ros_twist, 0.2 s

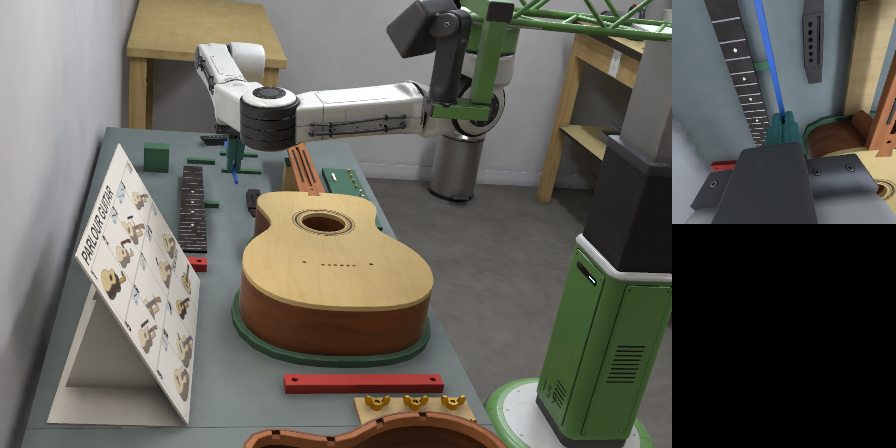R 722 -258 990, 4 0 -100, -100 -5 -4, 5. Base. Camera 852 1391 1624, -20 -89 -41, -98 16 12

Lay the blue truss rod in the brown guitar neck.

twist: {linear: {x: -0.262, y: -0.037, z: 0.025}, angular: {x: -0.02, y: 0.05, z: -0.09}}
gripper: {position: 0.000}
cmd_vel: {linear: {x: 0.000, y: 0.000}, angular: {z: 0.00}}
